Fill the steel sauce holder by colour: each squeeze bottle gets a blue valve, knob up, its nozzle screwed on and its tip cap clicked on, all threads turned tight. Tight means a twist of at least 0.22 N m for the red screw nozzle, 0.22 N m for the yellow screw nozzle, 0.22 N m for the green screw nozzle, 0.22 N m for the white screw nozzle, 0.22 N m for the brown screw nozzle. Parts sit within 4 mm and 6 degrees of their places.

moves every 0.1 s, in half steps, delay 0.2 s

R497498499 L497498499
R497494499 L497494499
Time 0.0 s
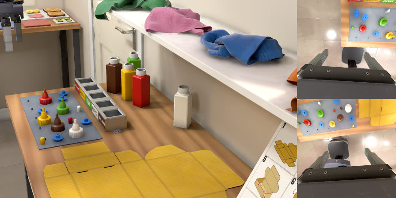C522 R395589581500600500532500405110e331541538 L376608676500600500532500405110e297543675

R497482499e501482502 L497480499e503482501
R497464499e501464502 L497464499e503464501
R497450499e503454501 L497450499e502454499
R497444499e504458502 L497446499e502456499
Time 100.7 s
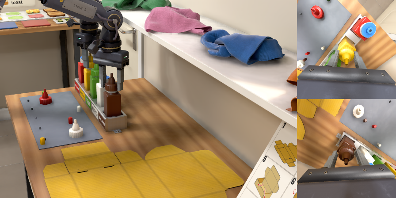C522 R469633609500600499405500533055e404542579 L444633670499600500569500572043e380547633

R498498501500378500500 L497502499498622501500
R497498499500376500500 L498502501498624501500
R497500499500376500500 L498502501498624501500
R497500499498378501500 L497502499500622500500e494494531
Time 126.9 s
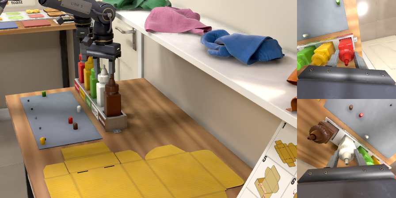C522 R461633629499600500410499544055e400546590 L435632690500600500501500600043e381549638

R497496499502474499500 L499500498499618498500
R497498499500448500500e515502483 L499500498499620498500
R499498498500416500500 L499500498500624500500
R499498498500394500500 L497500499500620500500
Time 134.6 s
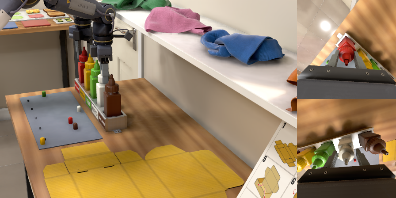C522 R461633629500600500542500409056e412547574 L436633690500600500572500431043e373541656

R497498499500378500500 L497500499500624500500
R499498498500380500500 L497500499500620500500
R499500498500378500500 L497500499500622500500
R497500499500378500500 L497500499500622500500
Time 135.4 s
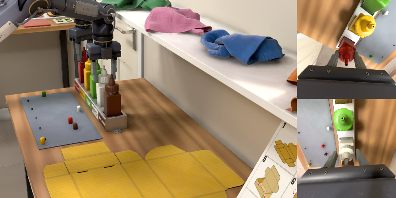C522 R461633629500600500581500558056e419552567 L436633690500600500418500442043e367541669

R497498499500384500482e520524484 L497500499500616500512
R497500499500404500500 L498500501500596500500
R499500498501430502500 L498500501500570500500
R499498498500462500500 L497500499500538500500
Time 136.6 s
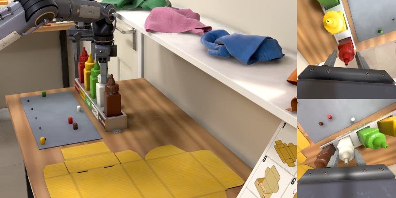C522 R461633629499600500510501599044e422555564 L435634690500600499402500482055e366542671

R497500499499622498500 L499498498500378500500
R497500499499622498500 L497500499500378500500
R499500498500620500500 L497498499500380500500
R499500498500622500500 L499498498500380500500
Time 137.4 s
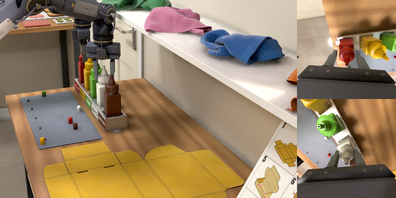C522 R461633629499600500596501472044e415548571 L435633690500600500537500407055e372541657

R499500498498620501500 L497500499500380500500
R499500498498622501500 L499498498500378500500
R499500498499620498500 L497500499500380500500e520516465
R499500498499622498500 L497498499500378500500
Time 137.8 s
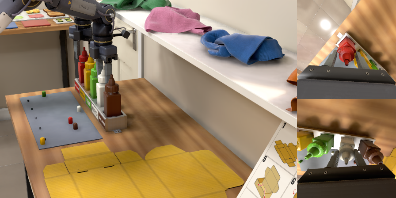C522 R461633629499600500540501408044e411546575 L436633690500600500596500470055e375543651

R499500498500620500500 L499498498500382500500
R499500498500622500500 L499498498500378500500
R499500498500622500500 L499498498501378502500
R499500498500620500500e489502522 L497500499501380502500
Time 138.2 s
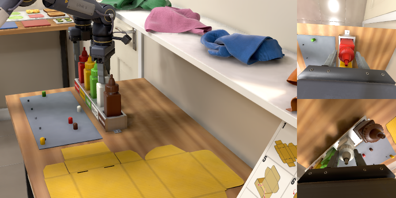C522 R461633629500600500454500411044e407545580 L436633690500600499583500555055e379546644

R499500498498624501500 L499498498500380500480
R497500499500622500500 L496498498500402500500e516522474
R497500499499620498512 L497498499502428499500
R497500499499598498500 L499498498502462499500
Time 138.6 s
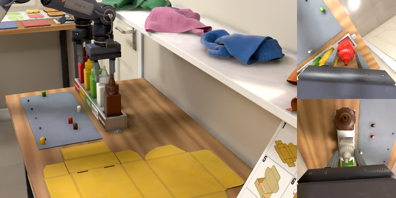C522 R461633629499600500400500490044e403545585 L435633690500600499506501600055e382550638

R499500498500568500500
R499500498500538500500
hold
R496498498500502500500 L497498499500500500490
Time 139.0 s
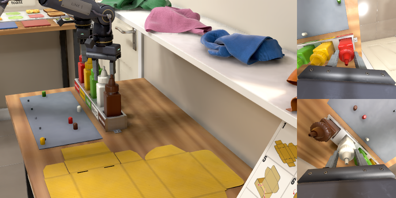C522 R461634629500600500409500542056e400545589 L436633690500600500489500599043e383551637

hold
hold
hold
R499498498500474500500 L497500499500526500500
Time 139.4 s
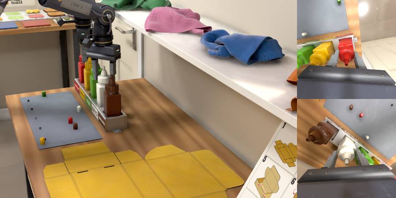C522 R461634629500600500410500543056e400545589 L436633690500600500489500599043e383551637

R499498498500446500500 L499500498500554500500
R497498499500416500500 L499500498500584500500
R498500501500392500500 L499500498500608500500
R499498498500380500500 L497500499500620500500
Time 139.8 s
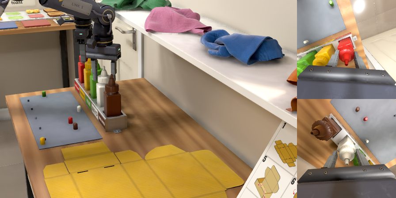C522 R461634629500600500401500510056e402545587 L436633690500600500523500597043e381549639

R499498498500380500500 L497500499498620501500
R497498499501380502500 L497500499498620501500e489490530
R497498499501378502500 L496500498500622500500
R499498498500376500500 L496500498500624500500
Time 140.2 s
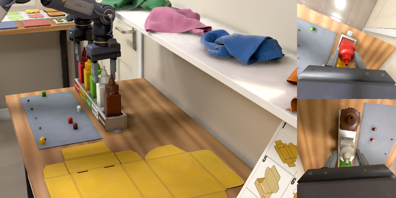C522 R461634629499600500437500423056e406545582 L436633690500600500594500535043e378545645

R499498498500378500500 L497500499500622500500
R497498499500378500500 L497500499500622500500
R499498498500378500500 L497500499500624500500
R497498499500378500500 L497500499500622500500e491500530
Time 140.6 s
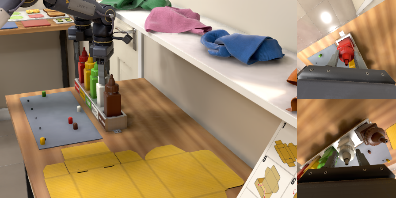C522 R461633629500600500509500400056e410546577 L436633690500600500591500459043e374542652

R497500499501380502500 L497500499500620500500
R499500498501380502500 L497500499500620500500
R499498498500378500500 L497500499500622500500
R497498499500378500500 L497500499500622500500
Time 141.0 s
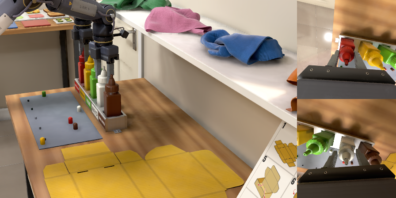C522 R461634629499600500583500444056e414548572 L436634690500600500526500403043e371541659

R497498499500378500500 L497500499500622500500
R497500499500378500500 L496500501500622500500
R497498499502378499500e523520480 L496500501500622500500e495506528
R497498499502380499500 L496502501500620500500
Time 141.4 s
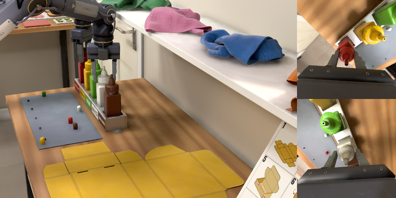C522 R461633629500600499596501529056e417551569 L436634690500600500441500419043e368541666

R499498498500380500500 L497502499500620500500
R497500499500376500500 L497502499500624500500
R497500499500382500479 L497502499500624500500
R499498498500402500500 L496500498500604500500
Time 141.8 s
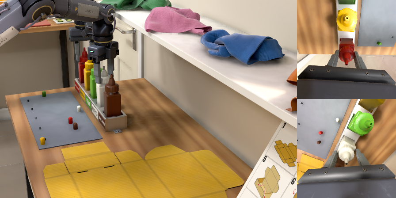C522 R461633629500600500539500592056e421554565 L436634690500600499400500491045e366542672

R499498498500430500500 L496500498500574500500
R497498499500460500500 L496500498500544500500
hold
R497498499
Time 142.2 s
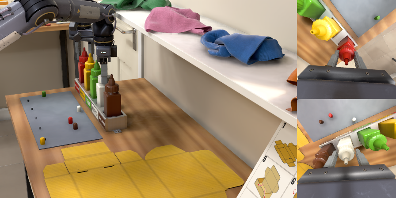C522 R461633629500600500485500599044e423556563 L436634690500600500410500544044e365543676

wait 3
L496498498500506500513
R497498499500504500500
R497498499500524500500
R497498499500552500500
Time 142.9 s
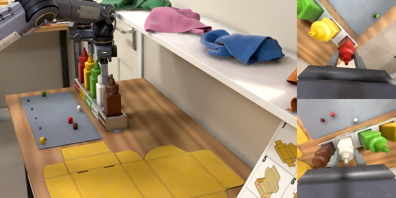C522 R461633629500600500485500599044e423556563 L436634690500600500410500545043e365543676

R497498499500582500500
R497498499500608500500
R497498499500618500500
R497498499502622499500
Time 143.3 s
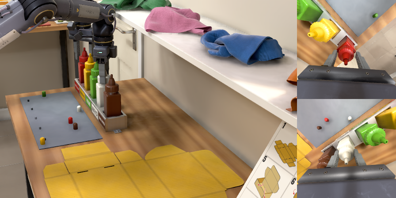C522 R461634629500600499529501596044e421554565 L435634690500600500411500546056e365543676

R498498501502620499500
R500498500500620500500e491494516 L497498499500496500500
R500498500500624500500 L497496499500482500500
R499500498499622498500 L499492498500464500500
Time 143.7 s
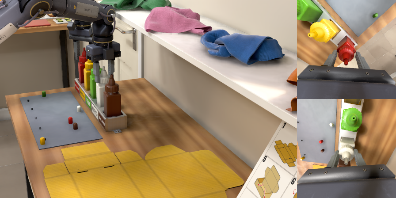C522 R461634629499600500593501537044e418551568 L436634690500600500411500546056e365543676

R499500498499622498500 L499488498500438500500
R499500498499622498500 L497480499500416500500
R499500498500620500500 L497450499501408502500e499482467
R498500497500620500500 L492420496501406502474
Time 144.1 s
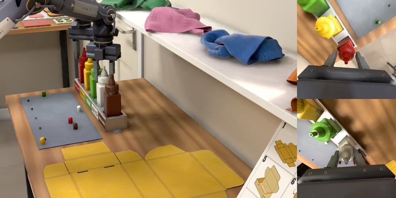C522 R461634629499600500582500442044e414548572 L435632690500600499400500505056e365542674

R498500497499622498500 L464408483500410500500
R499500498497624499500 L429416474500412500500
R499500498497622499500 L399444462500416500500
R498500497497624499500 L385480455501416502500
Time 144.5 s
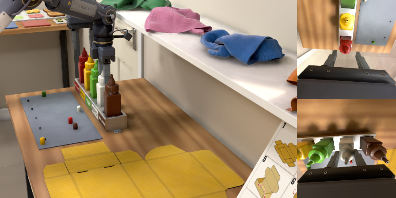C522 R461634630500600500508500400044e410546576 L428615688500600500418500443039e356532666

R498500497499622498500 L391530458501414502500
R498500497500622500500 L408572464500410500500
R499500498498620501500 L429602471498412501500
R499500498498622501500 L447614478498416501500e534506479
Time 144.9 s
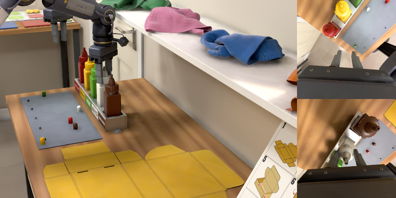C522 R461634629500600500435500424044e406545582 L409617680500600500459500409030e340522661

R499500498500626500500 L457614483499422503500
R499500498500622500500 L465602485501432502500
R499500498500602500500 L473578489500448500500
R499500498500574500500 L481550494500466500500
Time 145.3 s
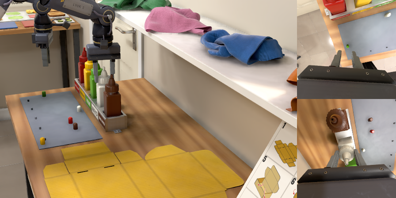C522 R461634629500600500400500499044e402545587 L398640676499600500517500402030e349525657

R499500498500544500500 L489524495500484500500
hold
hold
R499498498500502500500
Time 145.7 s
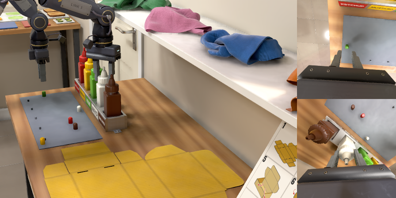C522 R461634629500600500409500542044e400545589 L395650675499600500538500408030e354527657

hold
hold
hold
R499498496 L499498496
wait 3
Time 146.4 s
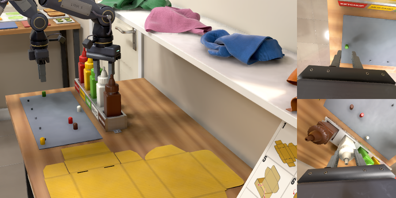C522 R461634629500600500409500543043e400545589 L395650675499600500538500407030e353527657

R501498497500514500500 L499516498
R501498497500524500500 L499534498502498499500
R501498497500520500500 L500552500
L500560500
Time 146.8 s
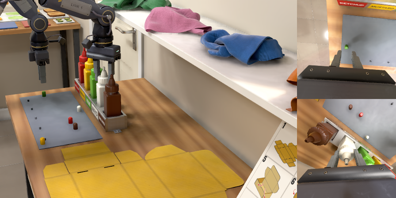C522 R461634629500600500413500550044e400545590 L395654674500600500538500408030e356529657

L500554500
L499540498499500498470
L499520498
hold
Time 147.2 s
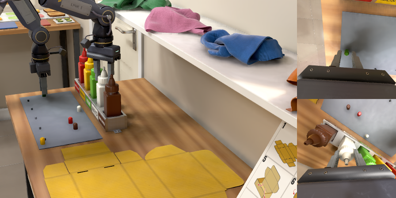C522 R461634629499600500414500551043e400545590 L395665675500600500538500408030e364535660

hold
hold
hold
hold
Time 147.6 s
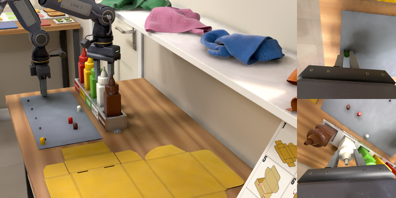C522 R461634629499600500414500551043e400545590 L395665675500600500538499408014e365536660

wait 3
R501498497500506500513
hold
R501496497
hold
R497498499
hold
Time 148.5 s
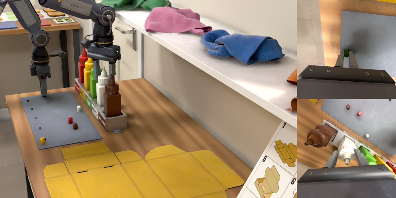C522 R461634629499600500415500553056e400545590 L396665675500600500538500408014e365535660

hold
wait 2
R499498498500498500500 L499496498
R499496498500484500500e508500490 L499478498
R499494498500464500500 L499454498
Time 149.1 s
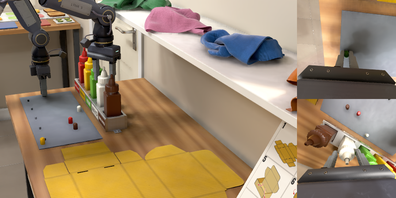C522 R461634629499600500415500553056e400545590 L396665675500600500538499408014e365535660

R499490498502438499500 L507424493
R497484499502418499500 L520406484
R498464497500402500500 L545402467
R497440495500398500474 L567410452
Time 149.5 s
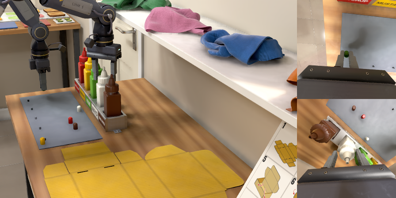C522 R461633629500600500403500523056e402544586 L397654674501600500538499408014e355528656

R488416482500404500500 L583416444
R471404461500412500500 L588418440
R445426433500416500500 L586420439
R430468415501414502500 L585424444
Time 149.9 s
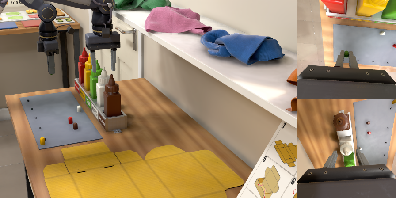C522 R459619627500600500411500454054e400537577 L411635664500600500538500408014e353525648

R431524414501408502500 L596432449e545526462
R442572426498404501500 L606442457e563540464
R457604447498406501500 L610462469e574552477
R468614464500412500500 L601480485
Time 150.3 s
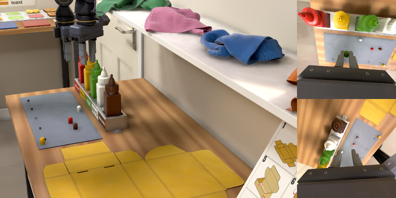C522 R445619608500600500465500406030e394527559 L434618652500600500538500408014e362530641

R474614472500420500500 L579494495
R477600477500432500500 L551498497
R480576482500446500500 L526498499
R488548489500466500500
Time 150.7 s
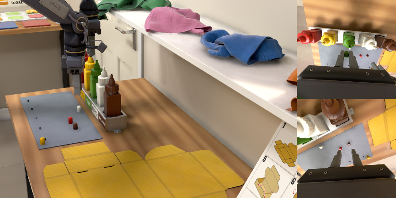C522 R440640602500600500517500401030e401532558 L450616650500600500539500408014e375541640

R492524496500482500500
R496506498
hold
hold
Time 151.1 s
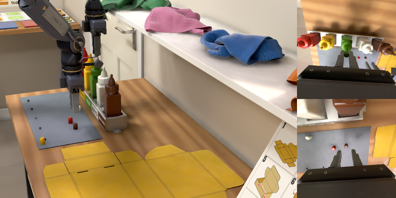C522 R438650600500600500539500408030e404534558 L452616650500600500539500408014e376542640

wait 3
R498500501 L497500502
hold
hold
R498498501
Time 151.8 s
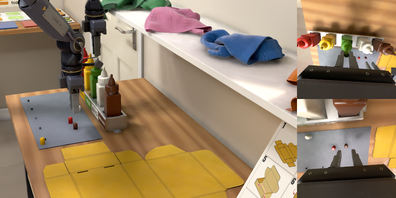C522 R438650600500600500538500408030e405534558 L452616650500600500538500408014e376542640

hold
R497506499 L497504499
R497522499 L496518498
R497542499 L497530495500502500500
R498558501 L498534497
R496558501 L497532499
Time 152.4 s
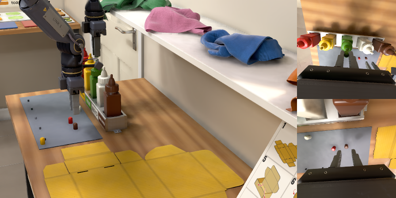C522 R438654601500600500538500408030e407536560 L452620649500600500538500408014e376542640

R496546501499502498500 L497530499
R497526499499502498470 L496526501
R498512501500500500500 L496526501501500502500
hold
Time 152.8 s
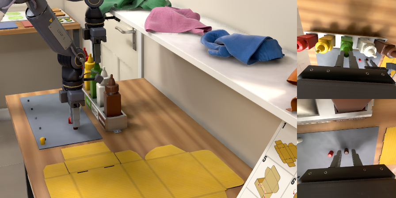C522 R438664601500600499538499407030e411541566 L452623649501600500538499407014e377543640

hold
hold
R500498500
L496518501
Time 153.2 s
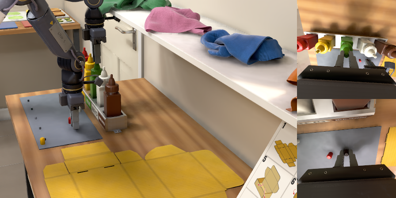C522 R438665601500600500538500407014e411542566 L452623649501600500538500407014e377543639

L496506501
L496492501
L496480501
L497474499
L496480498
